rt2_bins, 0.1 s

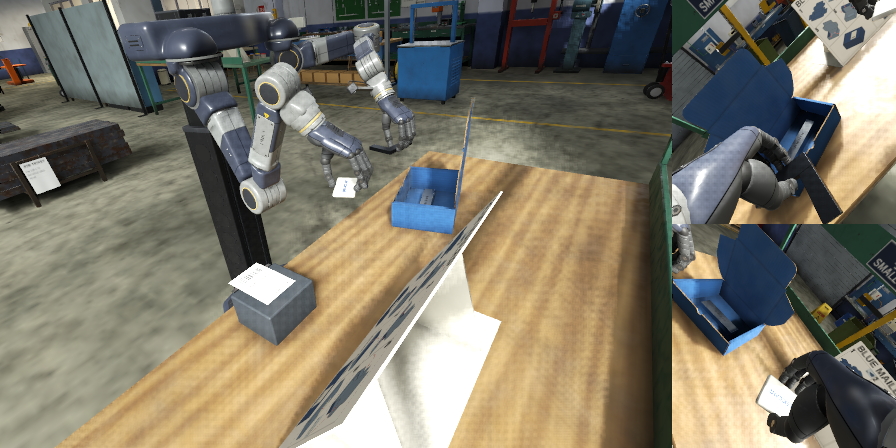R 477 -277 202, 0 0 -100, 97 26 0, 43, tips 15 17 124, 21 75 126, 5 75 125, -13 72 121, -28 90 109. L 499 68 164, -1 0 -100, -89 45 1, 18, tips 16 -30 124, 21 -63 125, 5 -62 126, -13 -61 121, -27 -59 109. Base. Camera 743 -905 521, -37 77 -53, 92 38 -8

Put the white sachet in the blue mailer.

0 128 128 128 128 128 128 180 128 128 128 128 128 128 128 128 128 128 128 128 128 128 128 144 119 122 129 128 143 248 128 128 128 128 128 128 128 128 128 128 128 128 128 128 128 128 128 128
